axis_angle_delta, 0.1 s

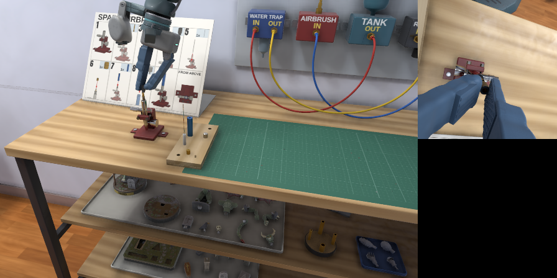R 644 48 140, -28 16 -95, -19 96 22, 9. Camera 72 -469 417, 76 42 -50, 49 -87 1

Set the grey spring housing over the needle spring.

position: -0.2 0.0 0.0; gripper: 0.7
